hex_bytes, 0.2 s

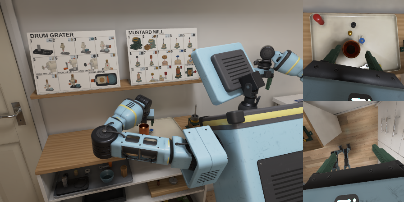R 627 399 1078, 0 100 0, 97 0 26, 110. L -46 577 991, 0 86 51, 100 0 -1, 76. Base. Camera 674, 0 40 92, 100 1 0

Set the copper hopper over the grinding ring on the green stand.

8008008008008008000008007EA8138008008004F2800800800
